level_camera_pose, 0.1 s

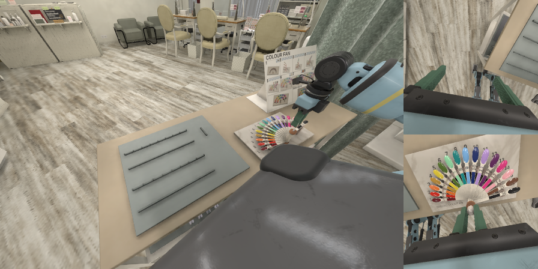R 377 357 399, 1 100 -2, 86 0 51, 15. L -403 186 -25, 0 100 0, 79 0 61, 110. Base. Head -37 47. Camera 487, 0 73 68, 100 0 0
R594589350501600498586500551015 L399547244500600500579500561110 B500500500 E500500

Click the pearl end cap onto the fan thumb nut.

R595590350501600498586500551000
